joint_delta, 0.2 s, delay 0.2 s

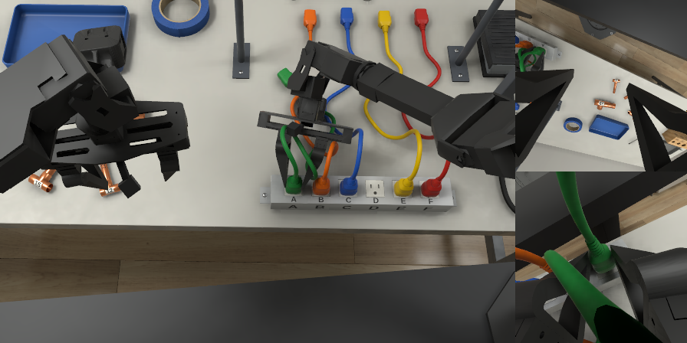R joints 36 53 64 45 104 50, 330 -101 56, -82 24 -51, 31 95 -5, 25. L joints 59 12 69 2 99 64, 265 109 287, -3 -2 -100, -8 100 -2, 66. Camera 35 -15 840, 38 -3 -93, -8 -100 0

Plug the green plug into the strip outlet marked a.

R500503500500498498496
